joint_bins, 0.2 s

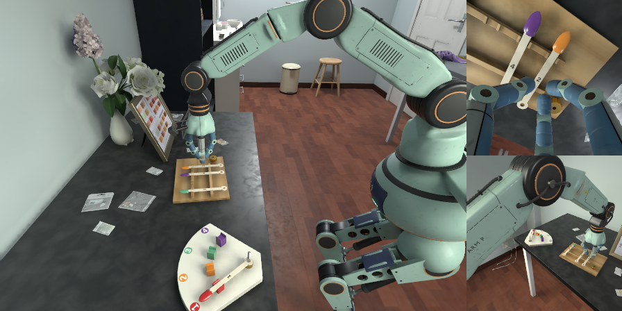R joints -6 43 70 -2 57 77, 592 65 798, 0 0 -100, 33 -94 0, 13, tips 0 -21 147, 10 5 147, -10 5 147. Torso joints 171. Base. Camera 348 760 1256, 17 -83 -53, -98 -21 1

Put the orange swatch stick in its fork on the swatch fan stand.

128 131 129 128 124 128 23 128 128 128 128 128 128 128 128 128 128 128 128 128
